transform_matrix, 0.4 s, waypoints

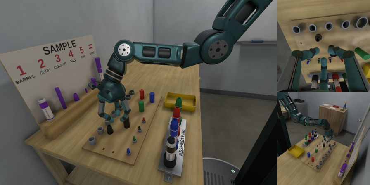R 530 192 77, -1 -1 -100, -57 -82 1, 28, tips 0 -22 152, 19 11 152, -19 11 152. Base. Camera 289 520 406, 35 -79 -50, -93 -36 -6
matrix: 0.824 -0.567 -0.008 0.530 -0.567 -0.824 -0.005 0.192 -0.004 0.009 -1.000 0.077; gripper: 0.028; thumb: 0.000 -0.022 0.152; index: 0.019 0.011 0.152; middle: -0.019 0.011 0.152
base: 0.000 0.000 0.000

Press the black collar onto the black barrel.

matrix: 0.858 -0.514 0.001 0.563 -0.514 -0.858 -0.004 0.210 0.003 0.003 -1.000 0.062; thumb: 0.000 -0.023 0.152; index: 0.020 0.011 0.152; middle: -0.019 0.012 0.152
